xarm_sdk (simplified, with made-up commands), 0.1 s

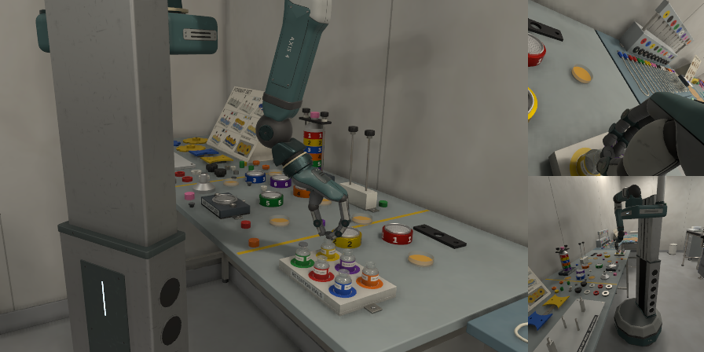R 91 -402 79, 0 -4 -100, 4 -100 4, 11, tips 16 33 124, 24 61 124, 6 59 126. Base. Camera -742 -731 444, 83 48 -27, 51 -86 1
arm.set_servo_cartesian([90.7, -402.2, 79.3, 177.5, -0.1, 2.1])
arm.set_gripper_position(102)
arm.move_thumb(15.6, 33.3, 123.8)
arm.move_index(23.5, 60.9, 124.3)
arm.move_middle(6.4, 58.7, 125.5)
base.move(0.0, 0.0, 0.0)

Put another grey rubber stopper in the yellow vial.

arm.set_servo_cartesian([88.8, -402.2, 73.8, 177.5, -0.1, 2.1])
arm.set_gripper_position(0)
arm.move_thumb(15.5, 33.7, 123.3)
arm.move_middle(6.5, 58.2, 125.0)
base.move(0.1, 0.0, 0.0)
